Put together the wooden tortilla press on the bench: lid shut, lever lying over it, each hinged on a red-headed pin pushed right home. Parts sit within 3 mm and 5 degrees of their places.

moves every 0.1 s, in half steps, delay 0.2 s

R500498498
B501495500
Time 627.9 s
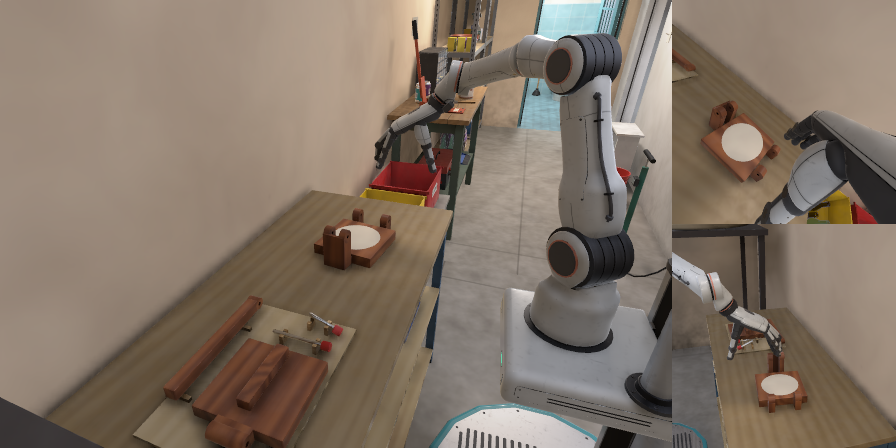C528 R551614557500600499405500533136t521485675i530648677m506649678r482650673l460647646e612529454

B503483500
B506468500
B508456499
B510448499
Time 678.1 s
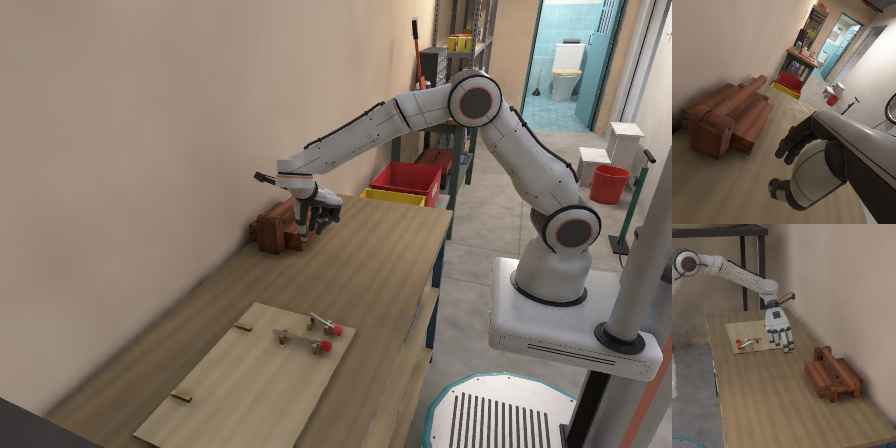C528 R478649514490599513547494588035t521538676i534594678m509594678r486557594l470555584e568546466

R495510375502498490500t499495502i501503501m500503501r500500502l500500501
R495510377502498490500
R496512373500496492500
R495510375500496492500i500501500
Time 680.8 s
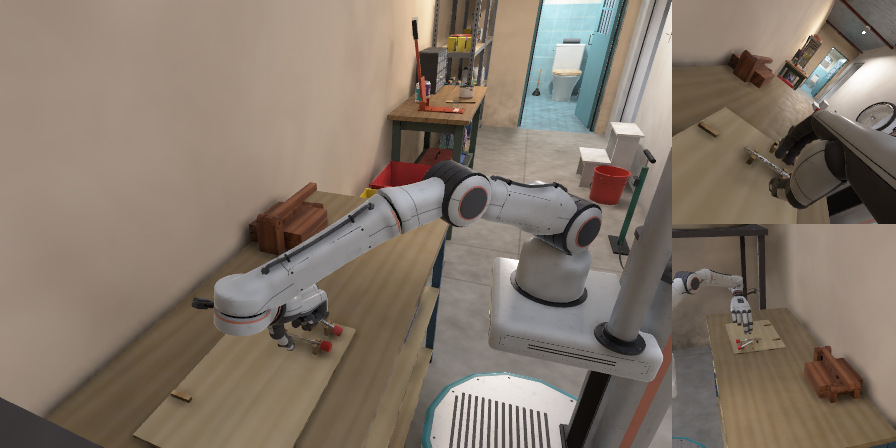C528 R474661425508598520537478590033t521539677i534593678m509593678r486557594l470556584e552578424

R501532521t501509498i499494499m500495499r500500498l500500499
R503530511t499493502i500502501m500500501r500500501l500500501
R505518503t500503499i500498499m500497499r500500499l501500500
Rt499493502i501502501m500501501r500500501l500500501
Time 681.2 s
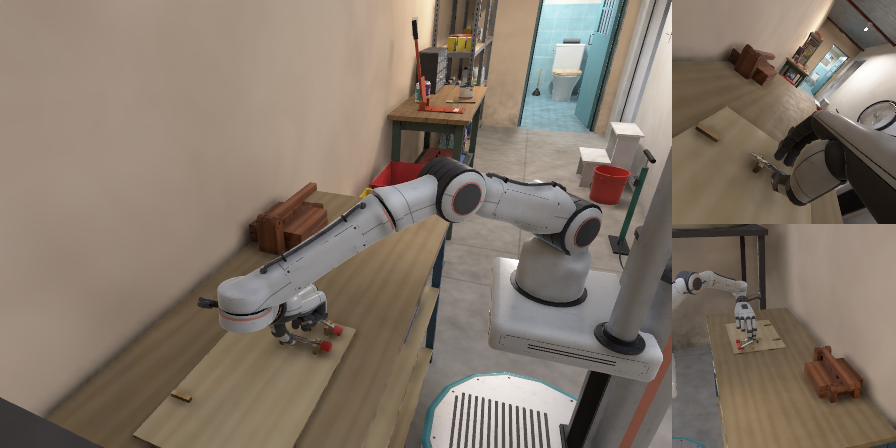C528 R473668432508598519538479590020t522548675i533589677m509590677r486557593l470556584e551578427

Rr500500501
Rt499498501i500500501m500499501
Rt500505500i500495500m500496500
Rm500495500
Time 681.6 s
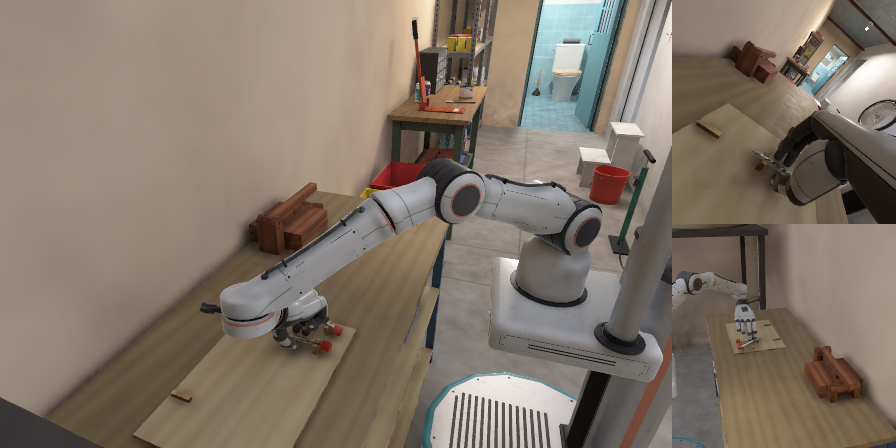C528 R474670433508598519538479590023t522545676i534589678m509589678r486557593l469556584e551578427

Rt500505500i500495500m500495500
Rt500504500i500495500m500495500
Rt500504500i500495500m500495500
Rt500504500i500494500m500495500
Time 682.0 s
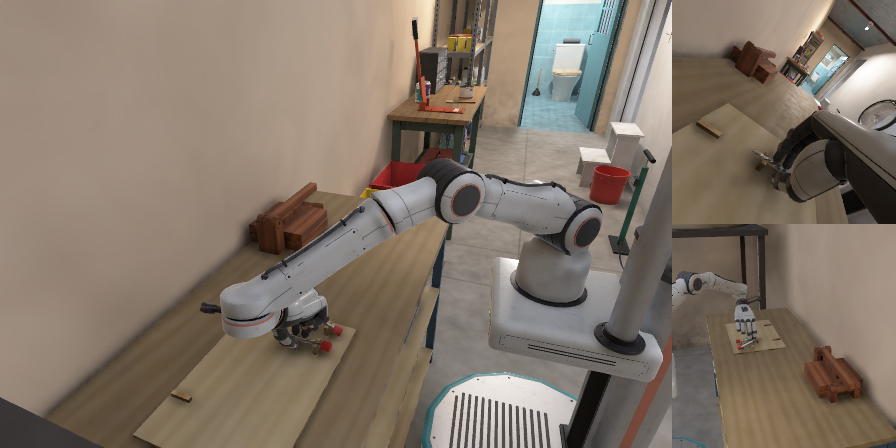C528 R474670433508598519538479590013t522550677i534584678m509584678r486557594l469556584e551578427

Rt500499500i500497500m500499500
Rt501512496i498494498m499494497r500500498l501500499
Rt502526490i497488495m499489494r500500496l501501496
Rt504537484i496483492m499484491r500500496
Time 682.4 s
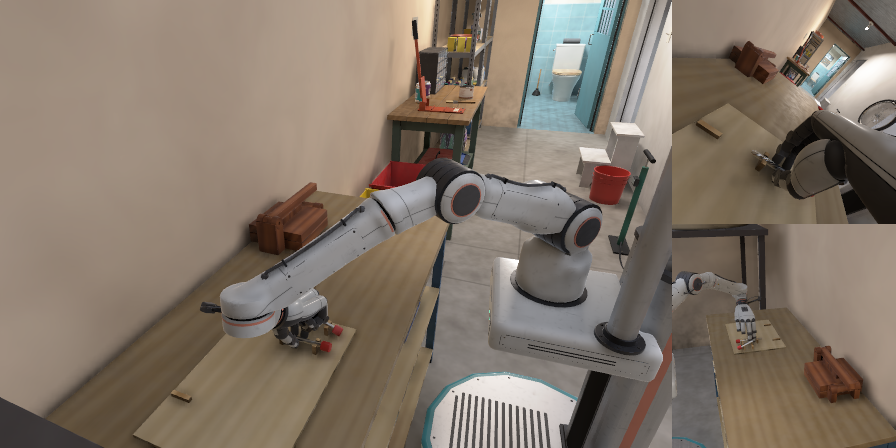C528 R474670433508598519538479590007t522551677i534580679m509580679r486557594l469556584e551578427

Rt504535485r500500496l501501496
Rt504535485i496483493m499484492r500500496l501501497
Rr500501496l501501497
Rr500501496l500501497
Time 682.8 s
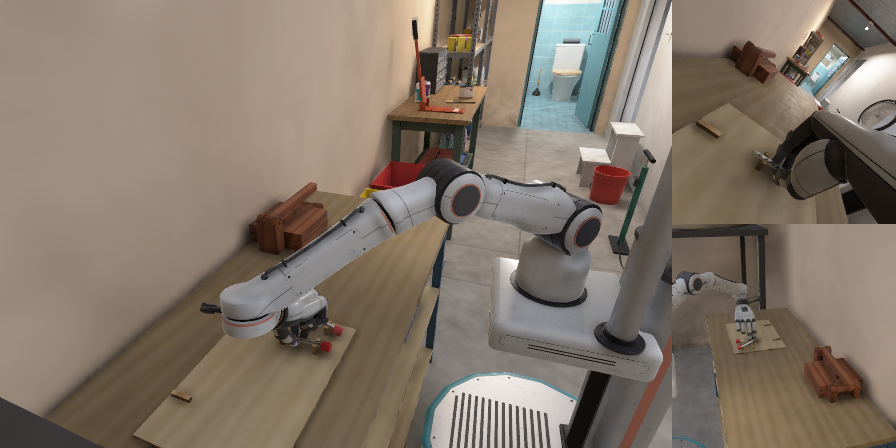C528 R474670433508598519538479590003t522554676i533579678m509579677r486557589l470557580e551578427

R501494502i497482493r500501496l500500497
R503472503r499501496l500501497
R504448507
R508428527498500501500r499501497l500501497
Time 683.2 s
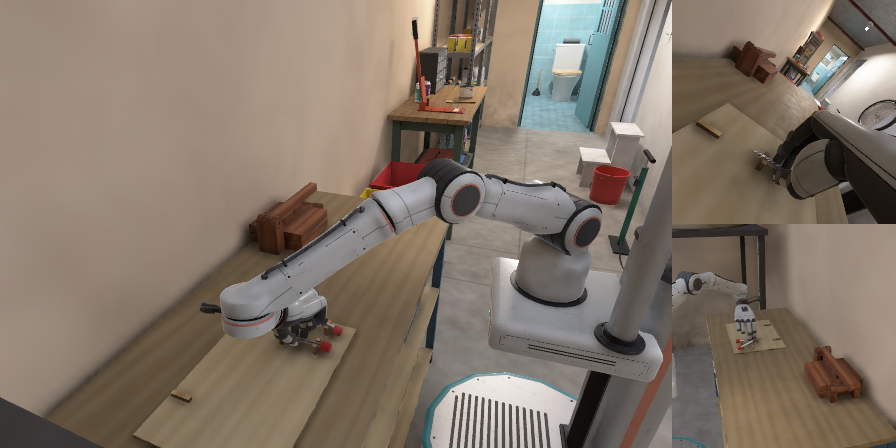C528 R474670433508598519538479590003t522554676i533579678m510579677r486558584l470558576e551578427

R514424555493500502500
R519444585489500503500r500502498
R525474603487500503500
R527494609486500505500
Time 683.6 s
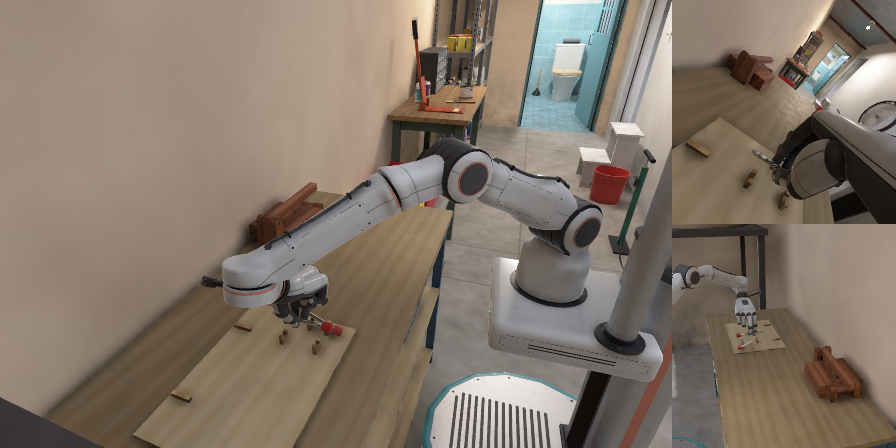C528 R475657438507598517538482591003t522554676i534579678m510579677r486559580l469559573e555567431

R527496611488500505500
R527494609488502505500
R527496611486502505500
R525496611486500505500
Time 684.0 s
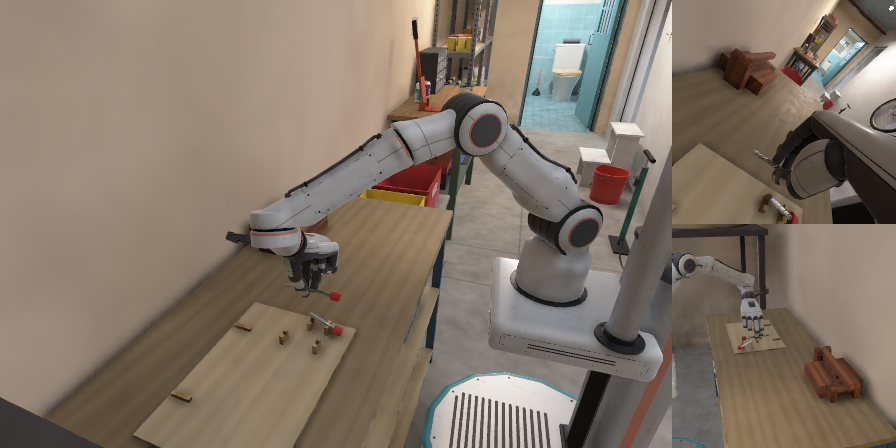C528 R480654461503600506538493592003t522554676i534579678m510579677r486560579l469559572e563551445

R525496609488500505500
R527496611488500505500
R527496611488500505500
R525496611488502505500
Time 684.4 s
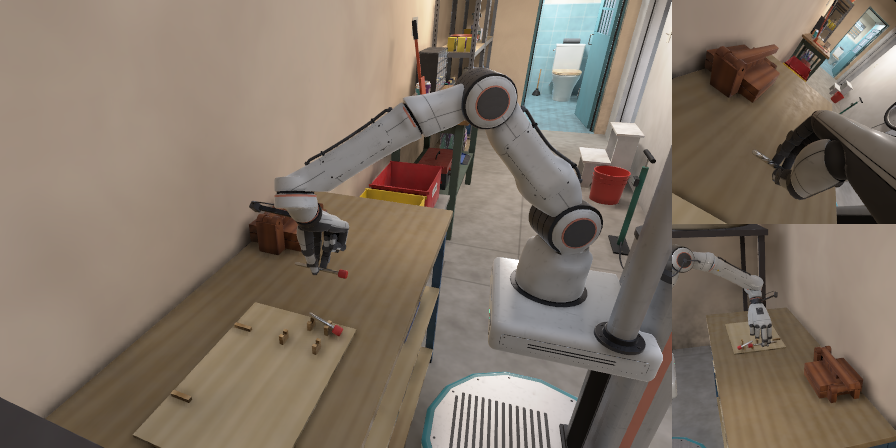C528 R485654484499600496538505592003t522554676i534579678m510579677r486560579l469559572e571543457

R525496609488502505500
R525496611488500505500
R527496611488500505500
R525496609488500505500
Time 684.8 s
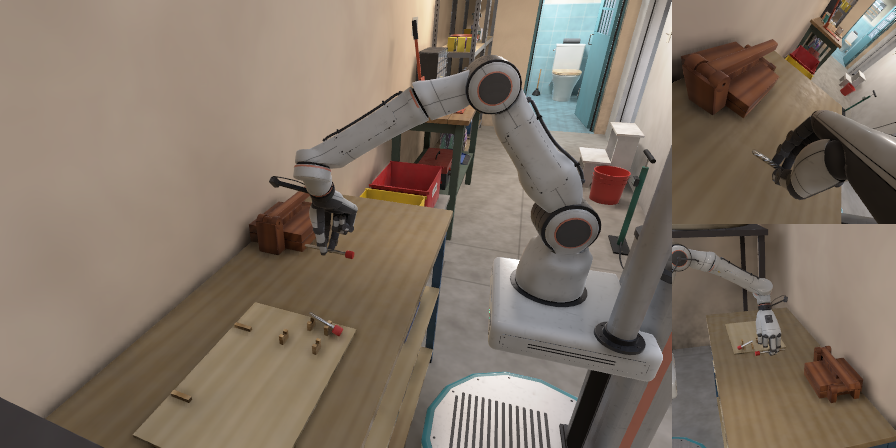C528 R490654507494599485538516591003t522554676i534579678m510579677r486560579l469559572e577539468

R524496613488500507500
R524498613488502507500
R525496611488502505500
R527498609488500505500
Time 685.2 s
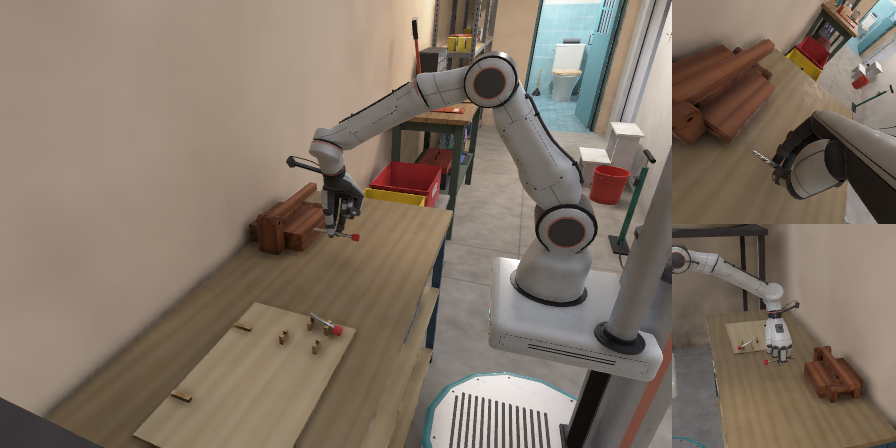C528 R495654531490596475537527589003t522554676i534579678m510579677r486560579l469559572e580539478

R525498609488500505500
R525498609488500505500
R525498611488502505500
R525498609488502505500
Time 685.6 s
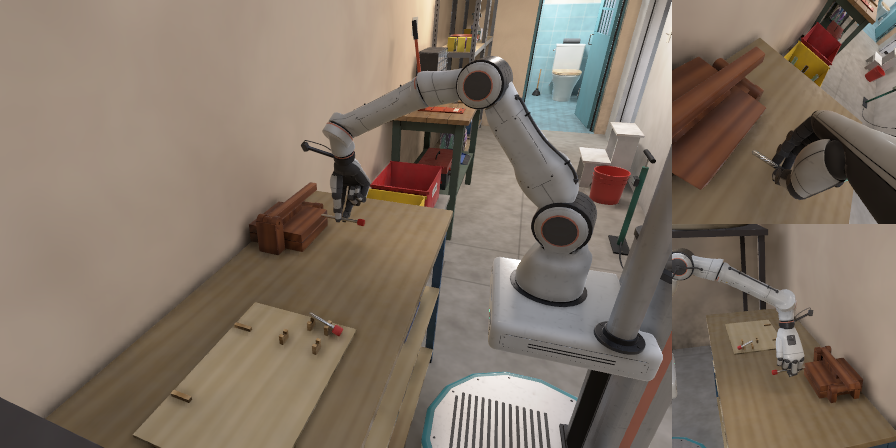C528 R500654554486593465536538585003t522554676i534579678m510579677r486560579l469559572e581543491

R523502600488500505500
R517512576492500506500
R511524542
R505516514500502502500
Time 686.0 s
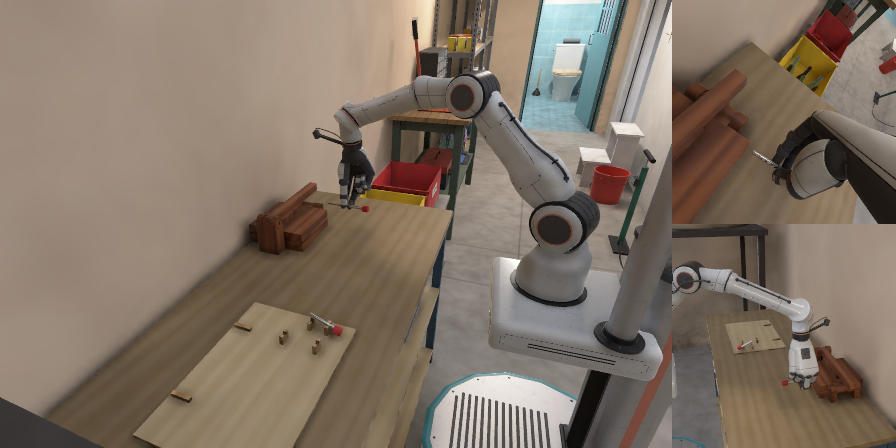C528 R505654577483588455535548581003t522554676i534579678m510579677r486560579l469559572e580553506

hold
hold
hold
R500498498
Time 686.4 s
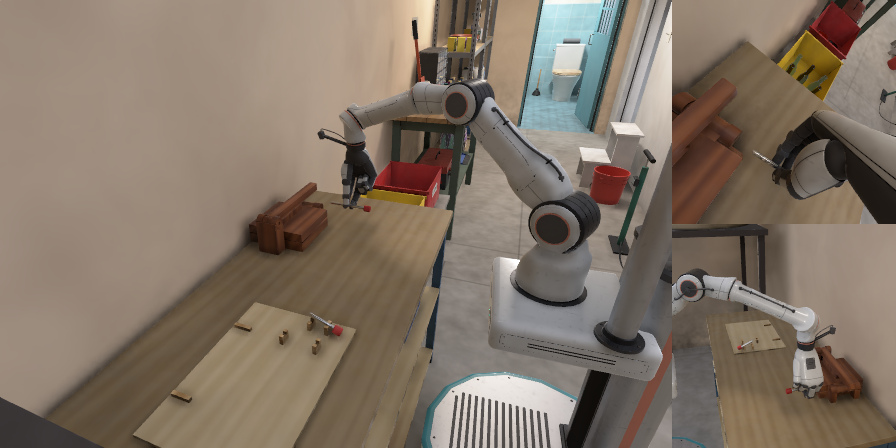C528 R507657583481586453534551579003t522554676i534579678m510579677r486560579l469559572e579557510

hold
R500498498
R501498496
hold
hold
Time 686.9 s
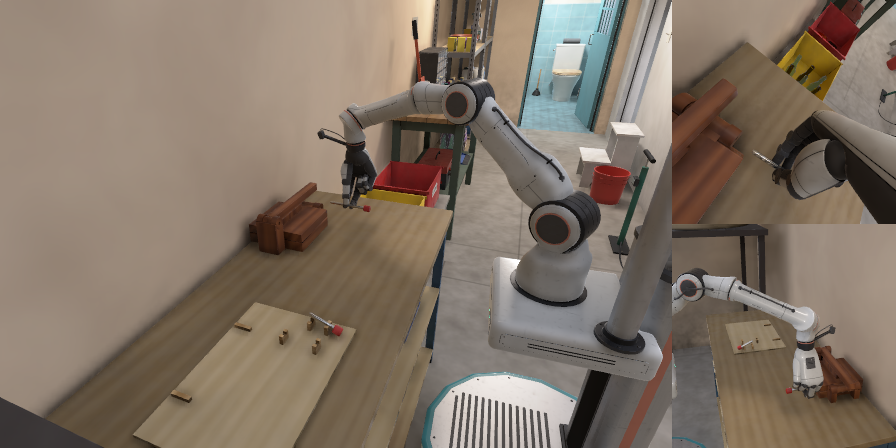C528 R506657583481586454534550579003t522554676i534579678m510579677r486560579l469559572e579556510

R500498498
hold
R498506500
R493518502500500498500
R486528507
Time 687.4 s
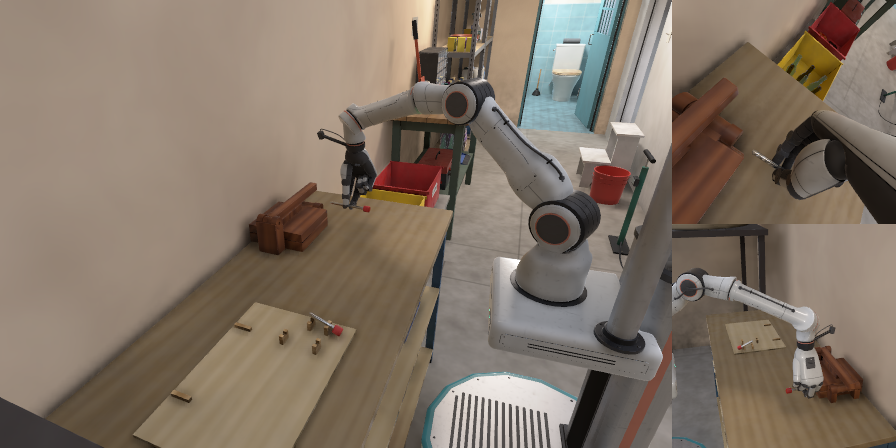C528 R506657583481586454534550579003t522554676i534579678m510579677r486560579l469559572e579556510

R481530510
R479526509
R477514509
R482502506
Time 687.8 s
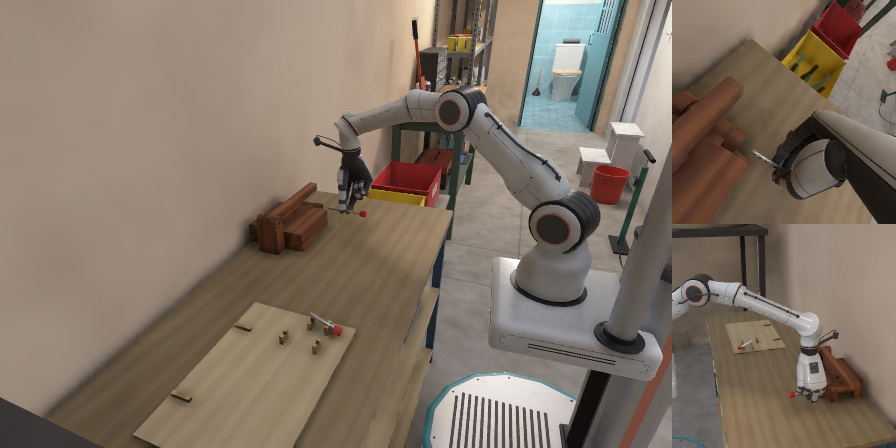C528 R503664585482587453535550579003t522554676i534579678m510579677r486560579l469559572e576562512

hold
hold
hold
hold
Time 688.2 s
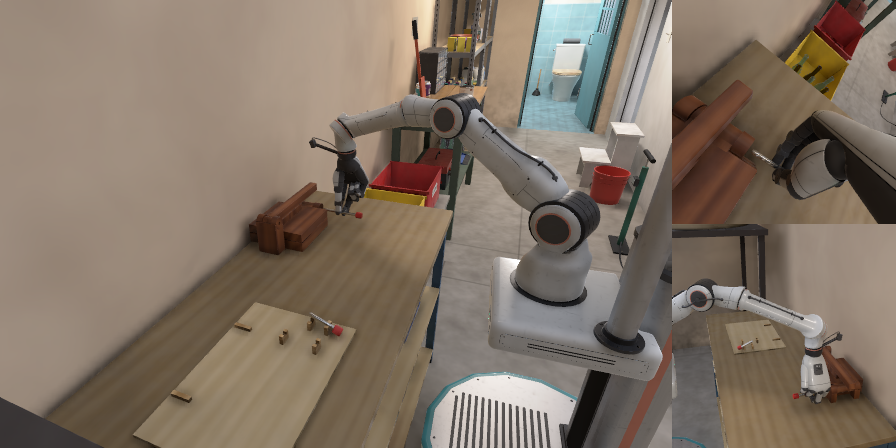C528 R500665586482587454535550579003t522554676i534579678m510579677r486560579l469559572e574566514

hold
R498496501
R493496502500502500500
R491498502
R491498502
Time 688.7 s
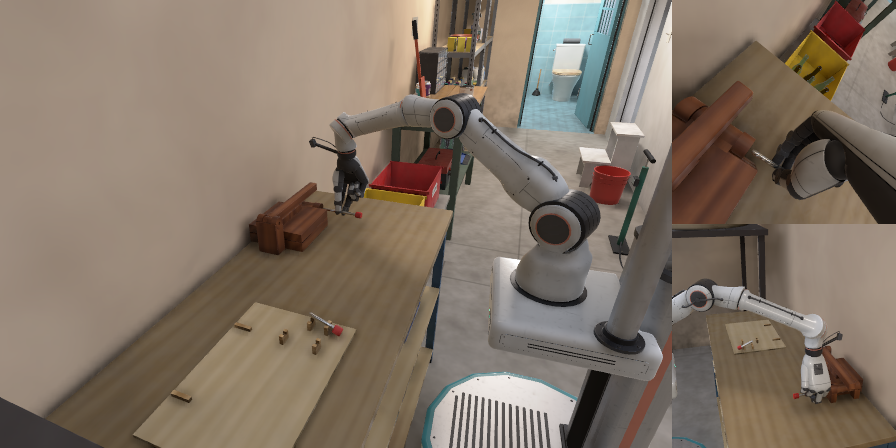C528 R499665586481587454535550579003t522554676i534579678m510579677r486560579l469559572e574566514

R493498502
R494496501
R496496499
hold
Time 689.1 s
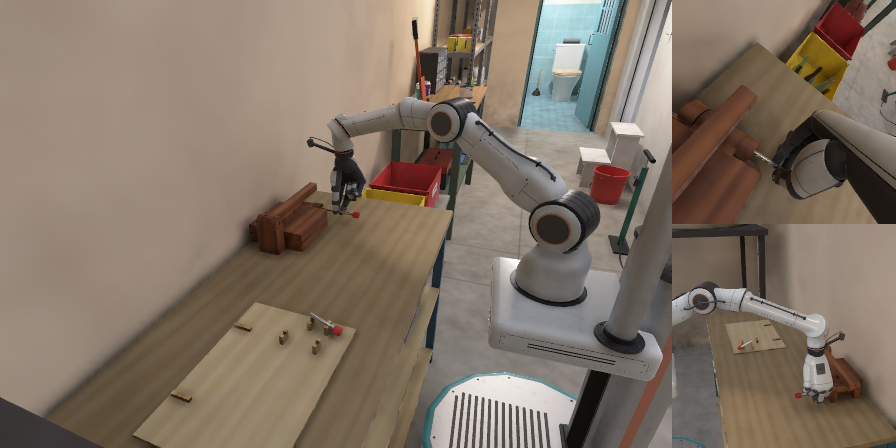C528 R497665587481587454535550579003t522554676i534579678m510579677r486560579l469559572e572569515

hold
hold
hold
Rt505534485i497483493m498483492r499501500
R502496499
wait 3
R493496502
R485496504
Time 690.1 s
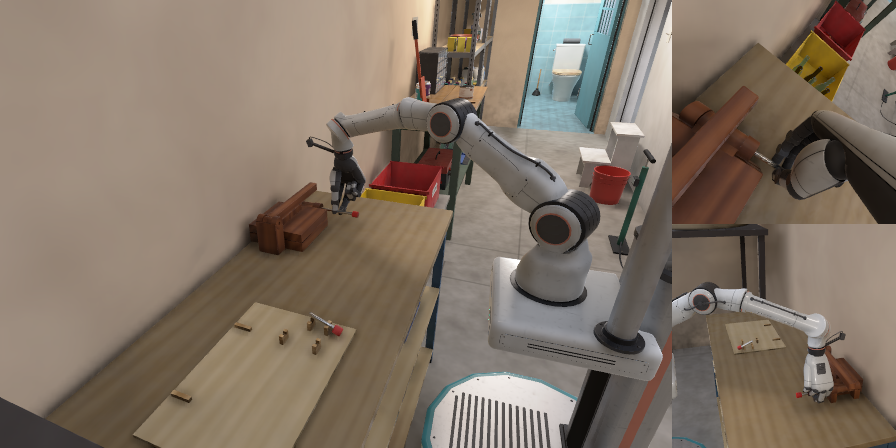C528 R497665587481587454535550579003t522554676i535579678m510579678r485561580l469559572e572569515

R478498507
R473496508500500500500
R475496510
R477496509
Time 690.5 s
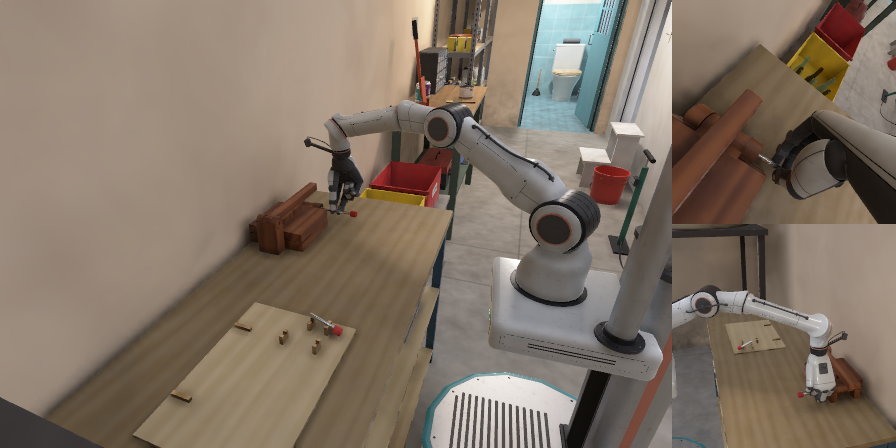C528 R495665588482587454536550579003t522554676i535579678m510579678r485561580l469559572e570573516

hold
hold
hold
hold
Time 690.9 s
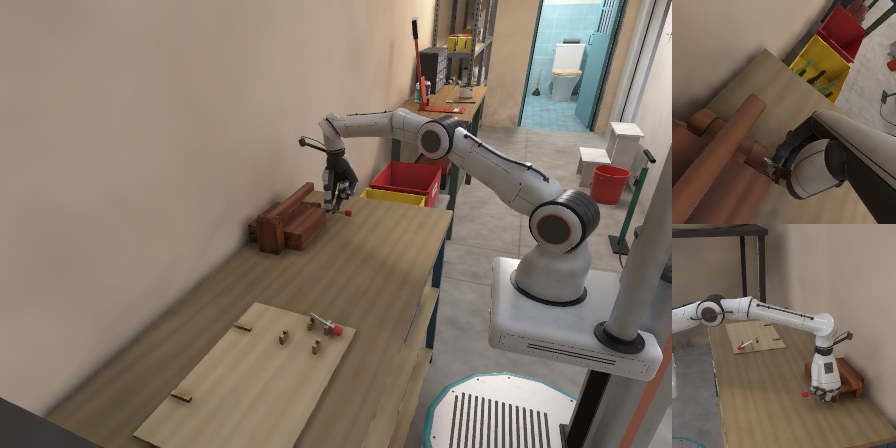C528 R491665590482587453536550579003t522554676i535579678m510579678r485561580l469559572e567581518

hold
hold
R500496498
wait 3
R500498498t505528489i496487495m498486493
Rt502511497i498495499m499495498
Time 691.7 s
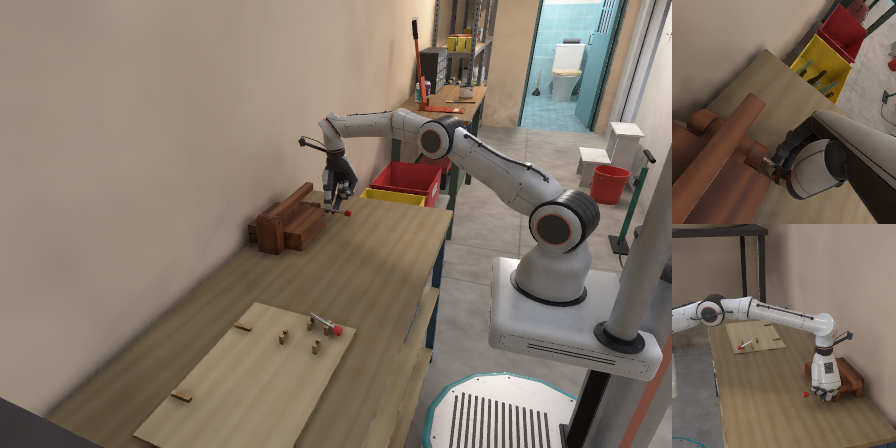C528 R490665590482587453536550579003t522554676i535578678m510579678r485561580l469559572e567581518

Rt500499500i500501500m500501500
Rt500499500i501501500
Rt500498499i501502499m500501499
Rt500498499i500502499m500501499r501500500l499500500
Rt501497500
